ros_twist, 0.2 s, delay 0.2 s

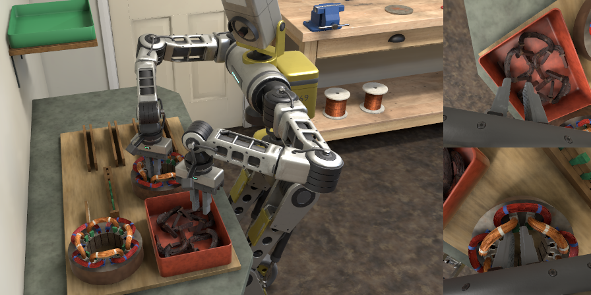R 393 95 95, 1 0 -100, 84 -54 1, 11. L 310 380 172, 0 0 -100, 72 -69 0, 21. Base. Camera 509 1409 1028, -20 -81 -54, -97 25 -1

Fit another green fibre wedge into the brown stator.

right_twist: {linear: {x: 0.000, y: 0.000, z: 0.004}, angular: {x: 0.00, y: 0.00, z: 0.00}}
right_gripper: {position: 0.026}
left_twist: {linear: {x: 0.029, y: -0.031, z: -0.005}, angular: {x: 0.00, y: 0.00, z: 0.31}}
left_gripper: {position: 0.021}
cmd_vel: {linear: {x: 0.000, y: 0.000}, angular: {z: 0.00}}
